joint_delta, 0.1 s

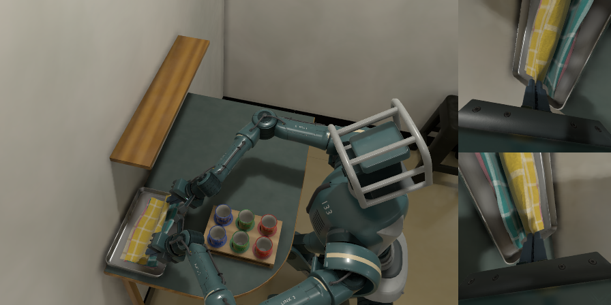R joints 88 9 -95 79 47 -73 -12, 621 17 835, 68 0 -73, 73 1 68, 2. L joints 101 45 -112 99 53 -53 -18, 618 219 838, 69 0 -73, -73 -1 -69, 2. Torso joints 251. Base. Camera 259 713 2064, 14 -61 -78, -97 -25 2

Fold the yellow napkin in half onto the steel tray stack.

R507504491514527494506498 L508504491514523491494504 T498 B500500500
